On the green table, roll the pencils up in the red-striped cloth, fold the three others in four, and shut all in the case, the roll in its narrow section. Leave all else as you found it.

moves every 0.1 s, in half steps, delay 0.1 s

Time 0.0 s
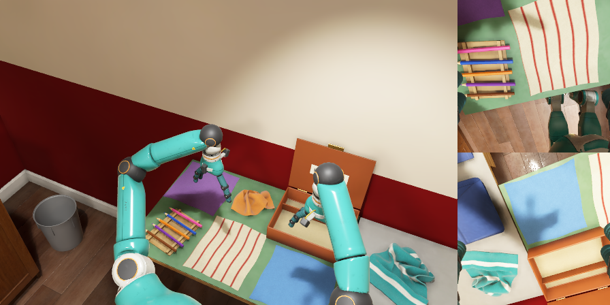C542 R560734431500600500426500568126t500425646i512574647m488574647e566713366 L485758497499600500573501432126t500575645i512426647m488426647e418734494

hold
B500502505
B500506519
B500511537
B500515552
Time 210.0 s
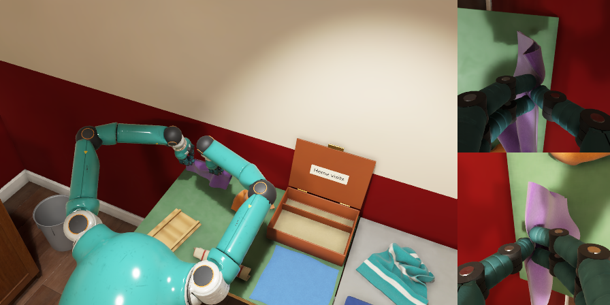C542 R489792560520588542462547420000t500492646i512504647m488504647e525744478 L458795574520588542538453580000t500506645i512494646m488494646e372734536

hold
hold
hold
hold
hold
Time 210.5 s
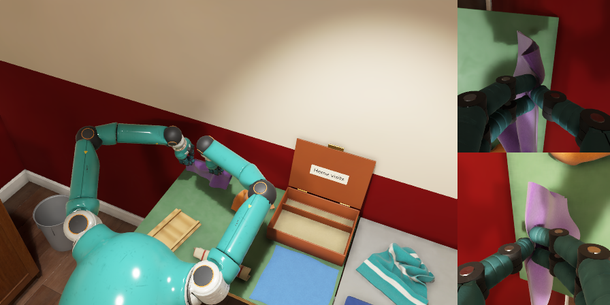C542 R489792560520588542462547420000t500492646i512504647m488504647e525744478 L458795574520588542538453580000t500506645i512494646m488494646e372734536

hold
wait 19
R509502514500500498500 L507502516
R517504533502500499500 L515502534502500500500
R527506552504502499500 L523506553504500499500
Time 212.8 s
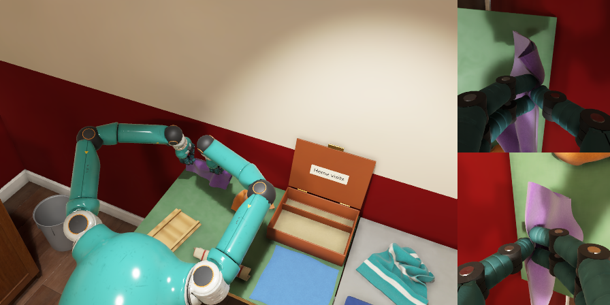C542 R491792563520588543463548420000t500492646i512504647m488504647e524745479 L459795578520588543538453580000t500506645i512494646m488494646e374735536

R528512556505502497500 L525510557507500497500
R510528519507500496500 L509528523509498496500
R488544474512500495500e526504488 L487544476512498495500e480502499
R476548445511500496500 L474548446510500494500
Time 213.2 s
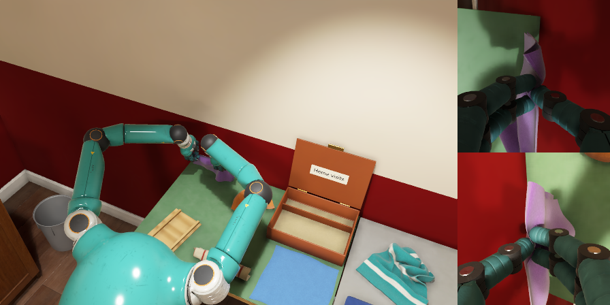C542 R493798568523585548463553423000t500492646i512504647m488504647e524748480 L461801582522585548536447577000t500506645i512494646m488494646e376738537

R472546436507500497500 L470546437507500496500
R470548435505500497500 L470548437505500497500
R472552438 L471550440504500499500
R473552438 L471552442
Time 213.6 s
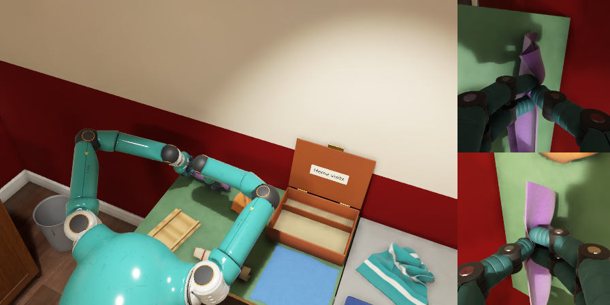C542 R486808554525582552465557426000t500492645i512504647m488504647e529750477 L455811569525582552535442574000t500506645i512494646m488494646e369740537

R473552440500500500500 L472554444e489512504
R476550447 L474550446e495510503
R479544452 L476544453e497510503
R482532463 L482534465e499512504
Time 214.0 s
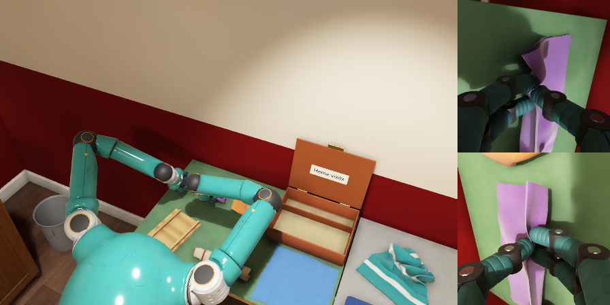C542 R481818543525582552465558426000t500492645i512504647m488504647e530754477 L449821557525582552535442574000t500506645i512494646m488494646e367742538

R488520474 L487520476
R495510486 L493510488
hold
hold
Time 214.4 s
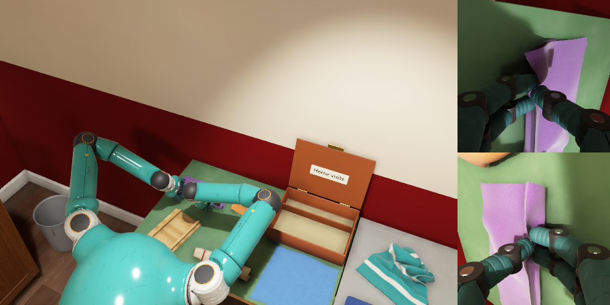C542 R479821539525582552465558426000t500492645i512504647m488504647e530755478 L448824554525582552535443574000t500506645i512494646m488494646e367744539

hold
hold
hold
hold
Li500512494
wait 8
R499498498t500517492i500488494m500487494 L499498498t500484491i500511494m500512494
R497496493t500507496i500497497m500497497 L497496495t500495495i500502497m500503497
R496492491498500501500t500492499i500512499m500512499 L496492493498500501500t500511500i500489500m500489500
R496490489495500503500t500483500i500519500m500518500 L494490490495500503500t500519501i500483501m500482501
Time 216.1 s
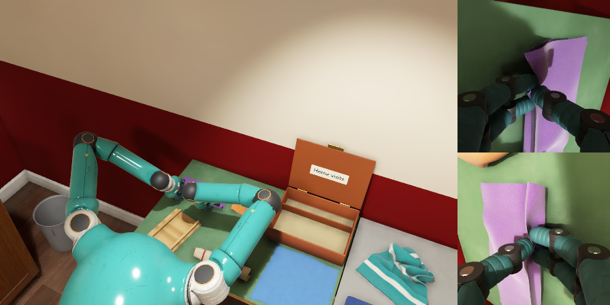C542 R479821538525582552465557426000t500492645i512506647m488506647e530754478 L447823553524582552535443574000t500506644i512493646m488494646e367743538

R496488489493500504500t500481500i500520500m500520500e501482494 L495490488493500504500t500521501i500482501m500480501
R494486490488500505500t500488501i500513501m500513501e499482496 L496488489488500505500t500513501i500489501m500488501
R496484493484500507500i500505500m500506500 L498484491484500507500t500505500
R497484495482500508500m500501500 L499484494482500508500m500499500
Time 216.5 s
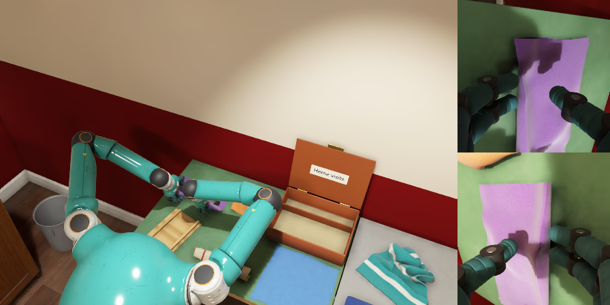C542 R478818536522586546463551422033t500474645i512524646m488524647e531751477 L446821551521586546537449578032t500526645i512476647m488476647e366741537

R499482498481500510500 L499482496482500508500
R498484500481500510500 L500482498479502509500
R500484500482500508500 L500484500481500510500
R500486500484500507500 L500486500484500508500
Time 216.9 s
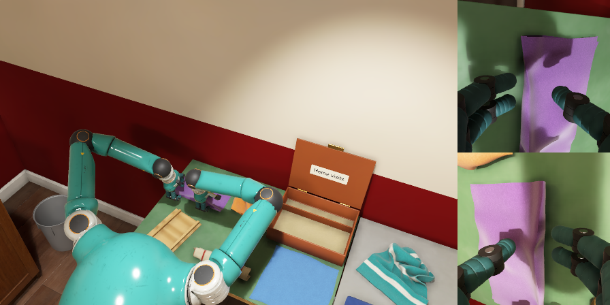C542 R477815535515593533460536416033t500474646i512524646m488525647e531750476 L446817550515593533540464584033t500526646i512476647m488475647e366739536

R500490500488500505500 L500490498488500505500e505490497
R500492500491502504500 L499492498491500502500
R500492502493506504500 L498490501493500503500
R499490506492512506500 L494486507491500504500
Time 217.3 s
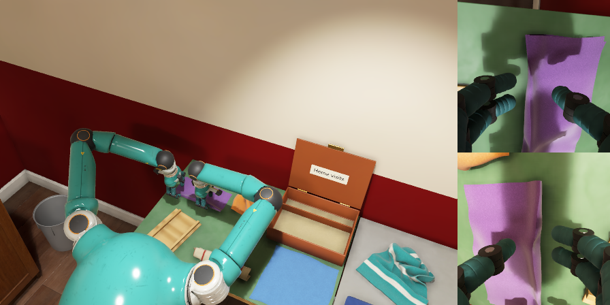C542 R477812535512596525458527414033t500474646i512524646m488525647e530750476 L445815549512596525541473587033t500526646i512476647m488475647e366737536

R500486508490520508500 L492480508488500505500
R499484512488526509500 L489474510486500507500
R499482514485528511500 L489472512484500508500
R499480514485528511500 L489472514482500508500
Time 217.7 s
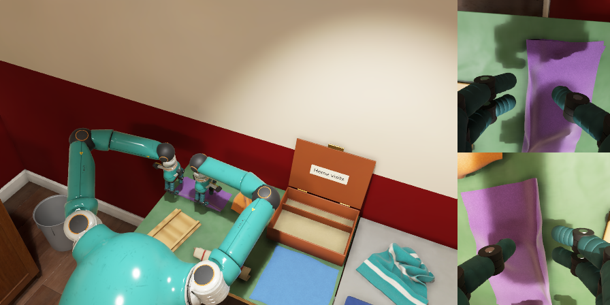C542 R477809537508599515443517420033t500474646i512524646m488525647e527750478 L443810551508598516542483589033t500526646i512476647m488475647e366737536

R499482514485528511500 L487472511482500508500
R498484516485530511500 L485474511484500508500
R496486518488530509500e476496513 L486478509488502507500
R496488518492532506500 L484482508491500504500
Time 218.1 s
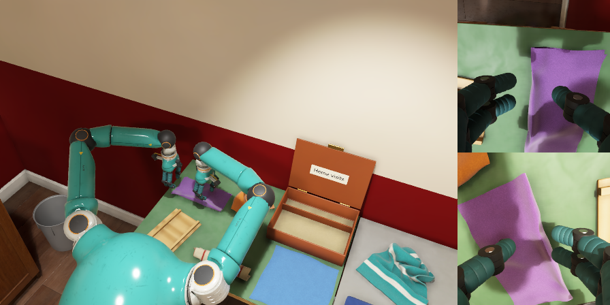C542 R476805539502600502426503433033t500474646i512524646m488525647e523750481 L440805553502600503543497590033t500526646i512476647m488475647e366737536

R494490517498532501500 L484486507
R494492517500534500500 L484488507500500502500
R494494517500534500500 L485490505
R494496517500534500500 L485490505
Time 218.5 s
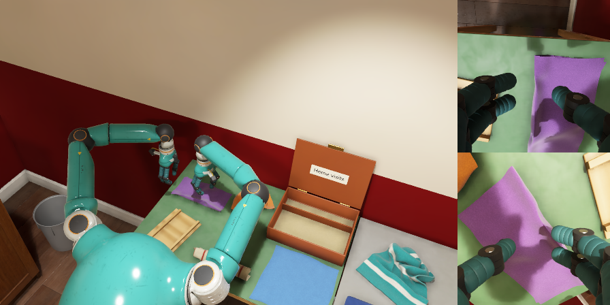C542 R475803543500600500411500454033t500474646i512524646m488525647e519750483 L437801555500600500543500590033t500526646i512476647m488475647e364736535

R492496519500534500500 L483492504
R492496519500534500500 L483492504
R492496519500534500500e478492507 L482492506
R491496520500534498500 L483492504
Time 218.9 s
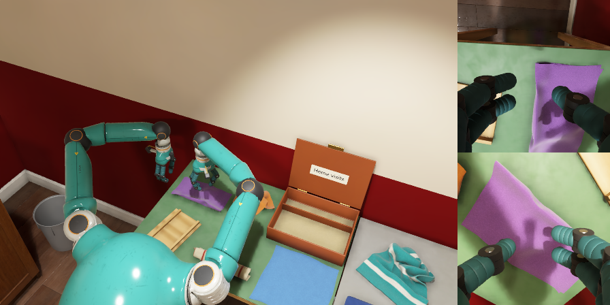C542 R473803547500600499402500478033t500474646i512524646m488525647e514749485 L433800556500600500543500590033t500526646i512476647m488475647e361736534

R491496520502534499500 L481492504
R492498519502534500500 L481492504
R491496520500534500500 L483492504
R491496520500534500500 L483494504
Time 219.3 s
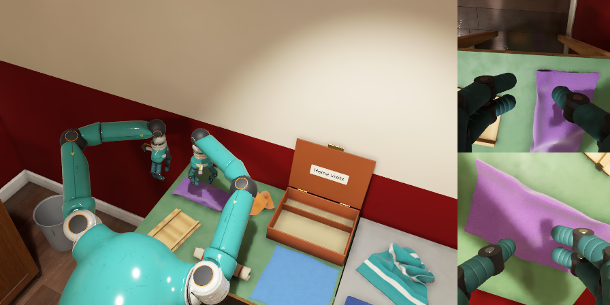C542 R471802551500600500400500504033t500474646i512524646m488525647e508749487 L429798556500600500543500590033t500526646i512476647m488475647e357736533

R491496520500536500500 L480494506
R492496519500534500500 L480492506
R492496517500530500500 L483492504
R494498517500528500500 L485494503
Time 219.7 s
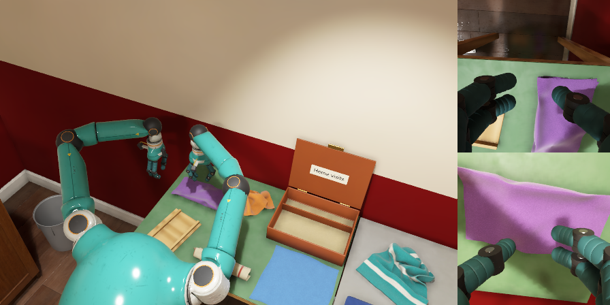C542 R469801556500600500404500529033t500474646i512524646m488525647e502750489 L425796557500600500543500590033t500526646i512476647m488475647e354736532

R495498513500522500500 L489496502
R496498507500514498500 L493496503
R499498504
R500500502502502500500
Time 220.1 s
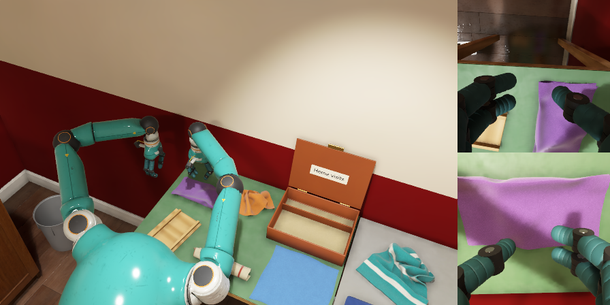C542 R468800558500600500410500543033t500474646i512524646m488525647e498750490 L423795558500600500543500590033t500526646i512476647m488475647e352736532

hold
hold
R500514500e500496500
R500528498e506506499 Le502494499
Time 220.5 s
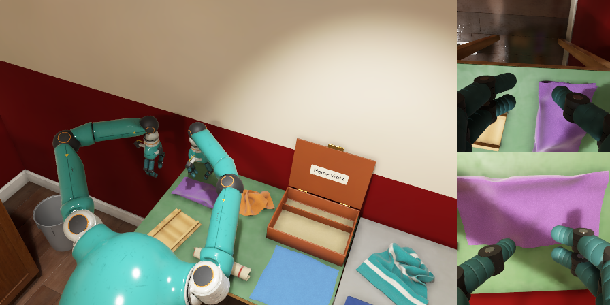C542 R468801558500600500410500543033t500474646i512524646m488525647e499750490 L423795558500600500543500590033t500526646i512476647m488475647e353736532

R503542497e514518503
R505554497
R505558497
R505558497
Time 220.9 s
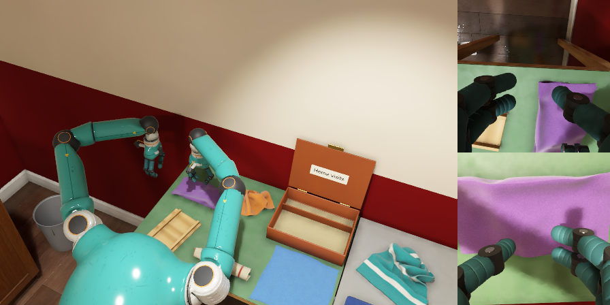C542 R469811558500600500410500543033t500474646i512524646m488525647e502755490 L423795558500600500543500590033t500526646i512476647m488475647e353736532

R505556497
R504550499
R502538499
R500526498
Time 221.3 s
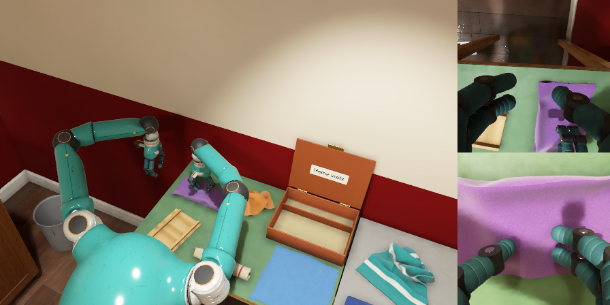C542 R470822557500600500410500543033t500474646i512524646m488525647e504760491 L423795558500600500543500590033t500526646i512476647m488475647e353736532

R500512500
hold
R500500500
hold
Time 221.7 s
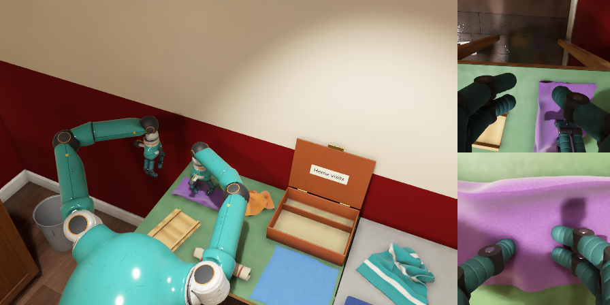C542 R470824557500600500410500543033t500474646i512524646m488525647e505761491 L423795558500600500543500590033t500526646i512476647m488475647e353736532

hold
R500504500
R500506500
R500508500
R500508500
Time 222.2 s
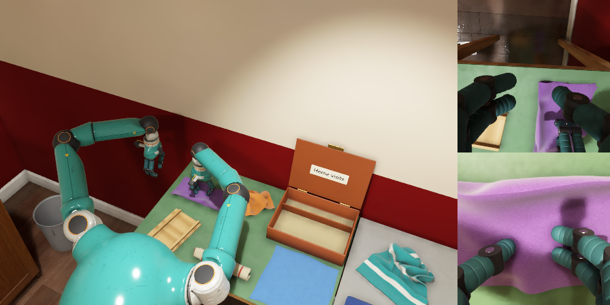C542 R470825557500600500410500543033t500474645i512524646m488525647e505762491 L423795558500600500543500590033t500526646i512476647m488475647e353736532

R500508500
hold
R500510500
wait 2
R500508500t500505500i500496500m500495500
hold
Ri500496500m500495500
Rt500505500i500496500m500495500
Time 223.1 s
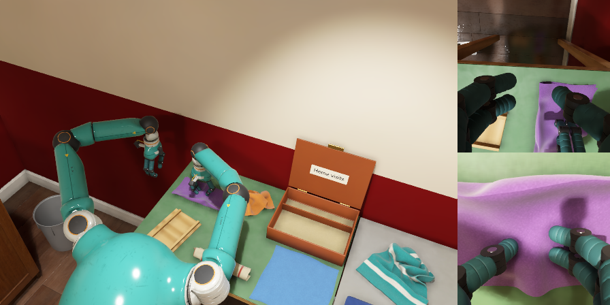C542 R470825557501600501410500543026t500477645i512521646m488521647e505762491 L423795558500600500543500590033t500526646i512476647m488475647e353736532

Ri500496500m500495500
Rt500504500i500496500m500495500
Rt500504500i500496500m500495500
Rt500504500i500496500m500495500
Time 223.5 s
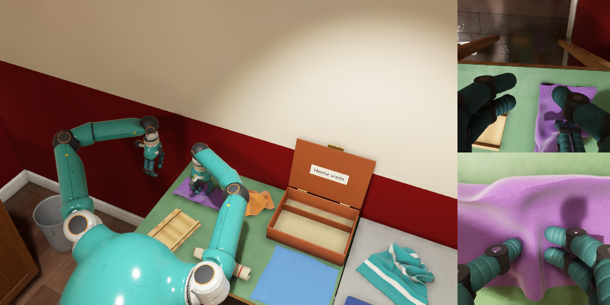C542 R470825557500600501410500543018t500481645i512517646m488516647e505762491 L423795558500600500543500590033t500526646i512476647m488475647e353736532

Rt500504500i500496500m500495500
Rt500504500i500496500m500494500
Rt500504500i500496500
Rt500504500i500496500m500494499
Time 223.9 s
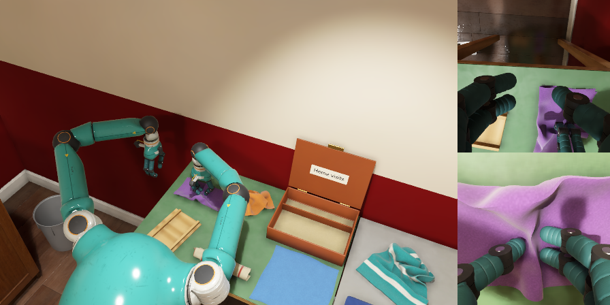C542 R470825557500600501410500543011t500485645i512513646m488512647e505762491 L423795558500600500543500590033t500526646i512476647m488475647e353736532

Rt500504500i500496500m500494499
Rt500504500i500495500m500494499
Rt500504500i500495500m500495500
Rt500502500i500495500m500495500
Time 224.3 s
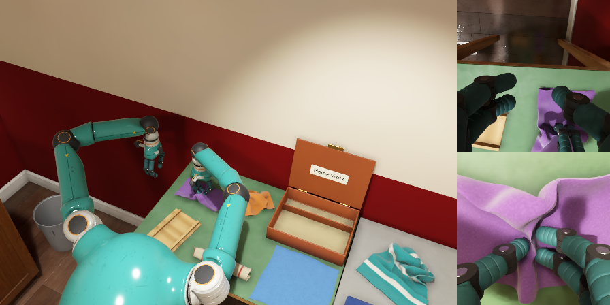C542 R470825557500600501410500543003t500488645i512509647m488507647e505762491 L423795558500600500543500590033t500526646i512476647m488475647e353736532

Rt500499500i500495500m500495500
Ri500494500m500494500
Ri500494500
Rt500501500i500498499m500498499
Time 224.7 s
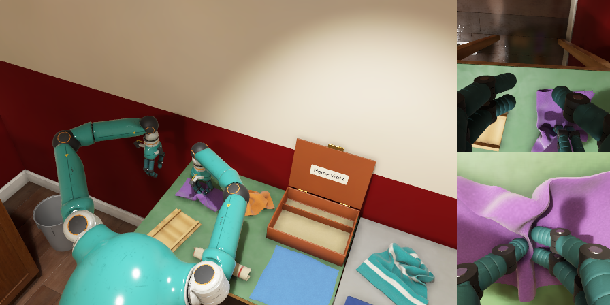C542 R470825557500600501410500543001t500485646i512504647m488503648e505762491 L423795558500600500543500590033t500526646i512476647m488475647e353736532

Rt500509497i500494497m500493497
Rt500515494i500490495m500489494
R500508498t500519491i500487493m500485492
hold
hold
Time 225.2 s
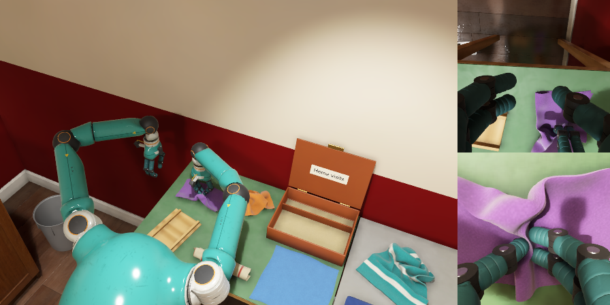C542 R470825557500600501410500543000t500487645i512503646m488503647e505762491 L423795558500600500543500590033t500526646i512476647m488475647e353736532

Rt500518492
R500510498
hold
R500508500
hold
hold
R500510498
hold
hold
R500508500
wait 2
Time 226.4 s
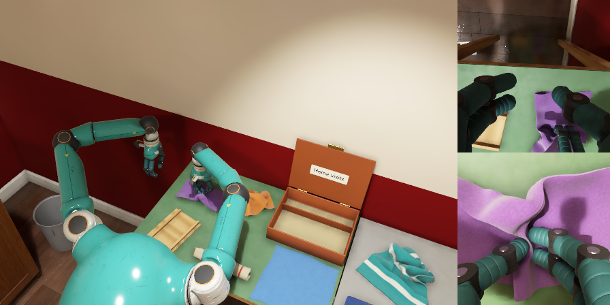C542 R470825557500600501410500543000t500487645i512503646m488503647e505762491 L423795558500600500543500590033t500526646i512476647m488475647e353736532

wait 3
R500492498
R500474498
R500450500
R500432500
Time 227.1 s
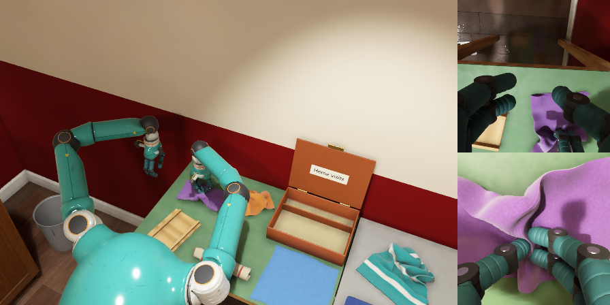C542 R470819557500600500410500543000t500488645i512503646m488503647e505759491 L423795558500600500543500590033t500526646i512476647m488475647e353736532

R503424495500500502500
R504424491501500504500e511454486
R505424487503500505500
R508424483503500507500
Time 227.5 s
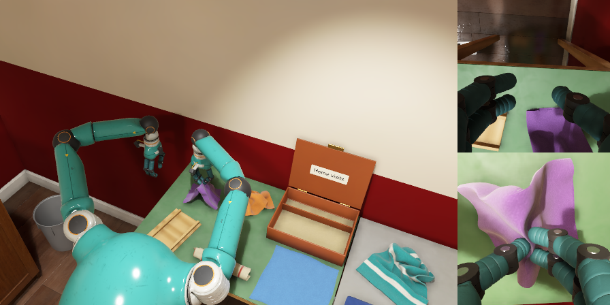C542 R471803555498600502410497543000t500488645i512503646m488503647e507750488 L423795558500600500543500590033t500526646i512476647m488475647e353736532

R510430474502500509500
R513440462504500509500
R515456446505500512500
R518472432505500514500
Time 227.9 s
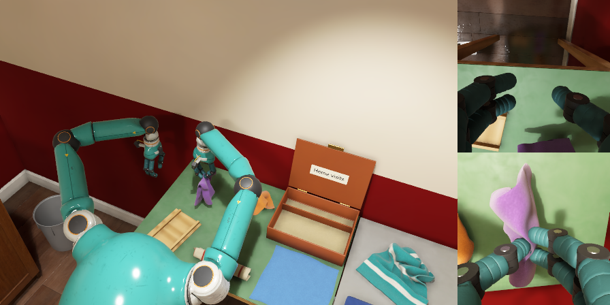C542 R473790547490599505410489543000t500488645i512503646m488503647e518744482 L423795558500600500543500590033t500526646i512476647m488475647e353736532

R520484425505500515500e588490441
R520490425505500515500
R518492424505500515500
R514496423507500516500
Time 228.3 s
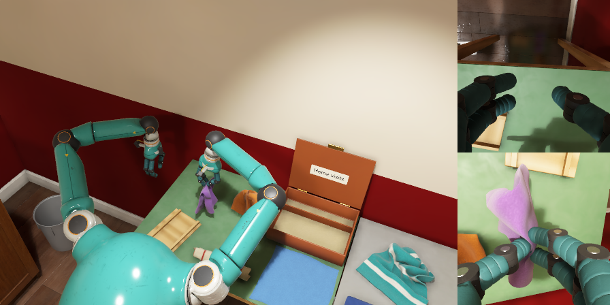C542 R477787531480597510412477542000t500488645i512503646m488503647e536743468 L423795558500600500543500590033t500526646i512476647m488475647e353736532

R506502421507500516500
R501508424506498518500e557510433
R498514430506498518500
R496514437507500516500
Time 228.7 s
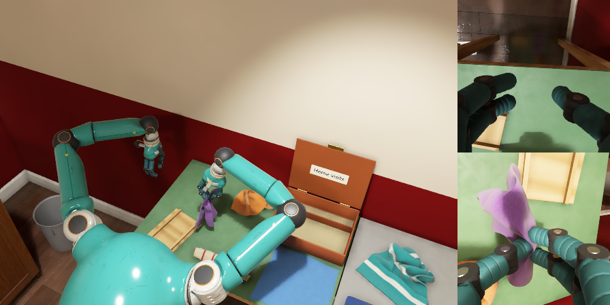C542 R478788515468593516416464540000t500488645i512503646m488503647e549745454 L423795558500600500543500590033t500526646i512476647m488475647e353735532

R495512453504500511500
R497508469502500509500
R497502485
hold
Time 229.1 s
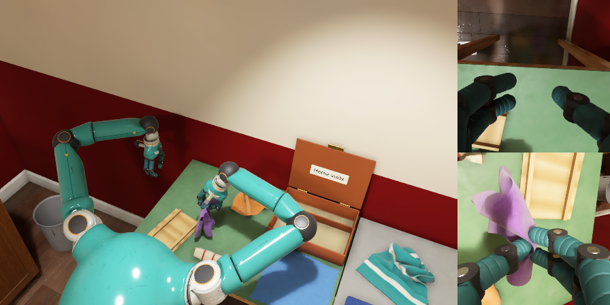C542 R477790507462591518418458539000t500489645i512503646m488503647e554747447 L423795558500600500543500590033t500526646i512476647m488475647e353735532

hold
hold
hold
hold
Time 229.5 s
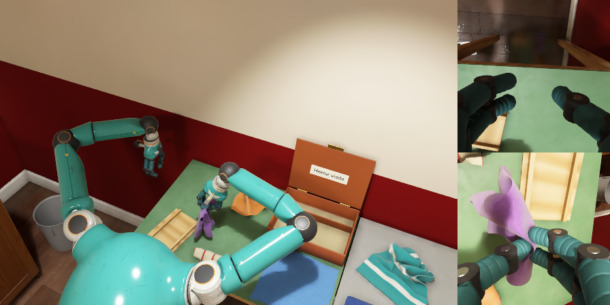C542 R477790507462591518418458539000t500489645i512503646m488503647e554747447 L423795558500600500543500590033t500526646i512476647m488475647e353735532

hold
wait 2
R516500493499500496500
R535500484496500493500
R553500476495500488500
